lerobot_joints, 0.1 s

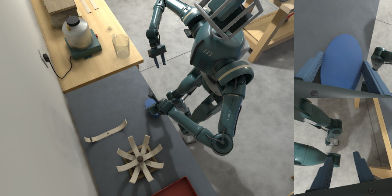R joints 72 77 -89 136 -77 58 -54, 273 -166 76, -13 55 -83, 97 25 1, 40. L joints 70 56 -86 118 -96 50 -15, 418 104 57, 16 -56 -82, -96 -27 0, 75. Torso joints 387. Base. Camera 601 628 1093, -14 -49 -86, -96 29 -1
{"right_j1.pos": 72.1, "right_j2.pos": 77.0, "right_j3.pos": -88.7, "right_j4.pos": 136.1, "right_j5.pos": -77.5, "right_j6.pos": 58.4, "right_j7.pos": -53.9, "right_grip.pos": 36, "left_j1.pos": 70.4, "left_j2.pos": 56.1, "left_j3.pos": -85.6, "left_j4.pos": 118.1, "left_j5.pos": -96.4, "left_j6.pos": 50.3, "left_j7.pos": -15.3, "left_grip.pos": 68, "t1.pos": 387.5, "forward.pos": 0.0, "left.pos": 0.0, "turn_left.pos": 0.0}

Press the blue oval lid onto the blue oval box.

{"right_j1.pos": 72.1, "right_j2.pos": 76.9, "right_j3.pos": -88.7, "right_j4.pos": 135.9, "right_j5.pos": -77.4, "right_j6.pos": 58.5, "right_j7.pos": -53.9, "right_grip.pos": 36, "left_j1.pos": 69.6, "left_j2.pos": 56.1, "left_j3.pos": -85.9, "left_j4.pos": 117.7, "left_j5.pos": -97.1, "left_j6.pos": 49.6, "left_j7.pos": -15.7, "left_grip.pos": 59, "t1.pos": 387.4, "forward.pos": 0.1, "left.pos": 0.0, "turn_left.pos": 0.0}
